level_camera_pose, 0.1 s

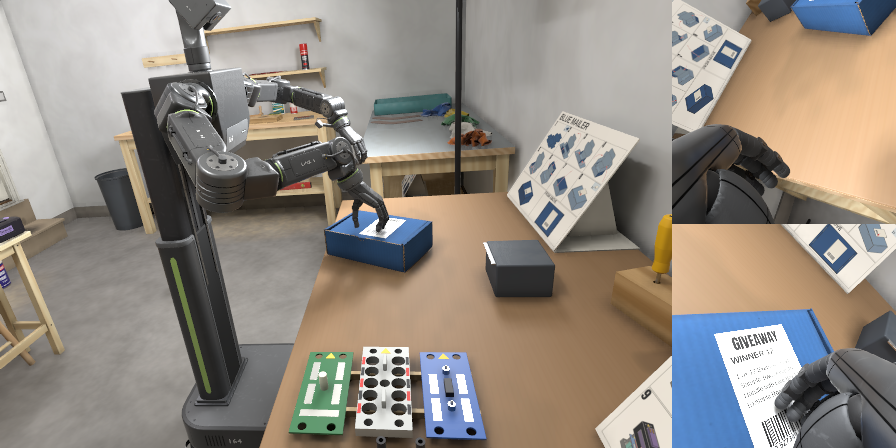R 40 411 992, -17 99 1, 98 17 -7, 41, tips 12 13 105, 18 67 105, 3 66 105, -10 66 102, -23 68 92. L 19 362 1489, -5 100 5, -70 -7 71, 60, tips 12 -3 105, 18 -75 105, 3 -76 105, -10 -75 103, -23 -78 91. Base. Camera 1360, -4 38 93, 100 10 0
R510603498483599501598517493041t500500500i500500500m500500500r500500500l500500500 L505591622495600505430493571060t500500500i500500500m500500500r500500500l500500500 B500500500

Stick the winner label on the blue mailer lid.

R513602502483598501598517494041i501499501l500501500 Lt500499500m500501500
